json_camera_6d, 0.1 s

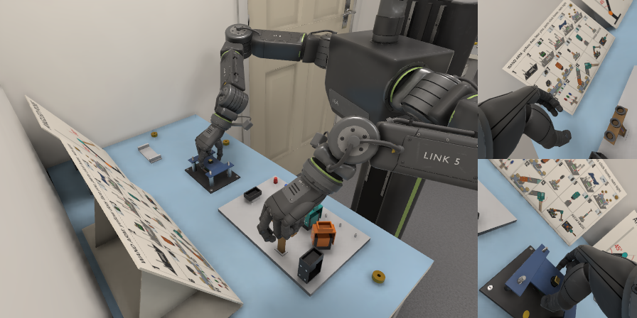R -87 10 893, -2 79 61, -77 38 -51, 32, tips 12 7 105, 12 66 105, 5 37 57, -8 35 51, -18 33 46. L 78 126 517, 4 82 57, 96 -20 21, 33, tips 13 -16 104, 20 -62 105, 6 -62 106, -8 -34 55, -18 -33 50. Base. Camera 557, -4 -82 -57
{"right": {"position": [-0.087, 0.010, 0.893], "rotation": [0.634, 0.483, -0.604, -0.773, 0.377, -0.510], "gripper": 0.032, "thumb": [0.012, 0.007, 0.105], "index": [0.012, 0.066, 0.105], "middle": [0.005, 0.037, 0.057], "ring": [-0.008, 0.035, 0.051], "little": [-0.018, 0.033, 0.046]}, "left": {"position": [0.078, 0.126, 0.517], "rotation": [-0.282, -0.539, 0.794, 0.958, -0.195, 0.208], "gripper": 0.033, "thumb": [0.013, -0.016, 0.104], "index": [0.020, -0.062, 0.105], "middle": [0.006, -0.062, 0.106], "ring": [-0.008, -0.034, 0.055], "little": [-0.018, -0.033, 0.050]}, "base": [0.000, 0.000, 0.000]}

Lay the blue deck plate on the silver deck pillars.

{"right": {"position": [-0.087, 0.010, 0.893], "rotation": [0.634, 0.483, -0.604, -0.773, 0.377, -0.511], "gripper": 0.031, "thumb": [0.012, 0.006, 0.105], "index": [0.012, 0.065, 0.105], "middle": [0.005, 0.037, 0.057], "ring": [-0.008, 0.035, 0.051], "little": [-0.018, 0.033, 0.046]}, "left": {"position": [0.089, 0.132, 0.502], "rotation": [-0.266, -0.543, 0.797, 0.963, -0.187, 0.194], "gripper": 0.038, "thumb": [0.013, -0.014, 0.105], "index": [0.020, -0.065, 0.105], "middle": [0.006, -0.065, 0.106], "ring": [-0.008, -0.034, 0.056], "little": [-0.018, -0.033, 0.049]}, "base": [0.000, 0.000, 0.000]}
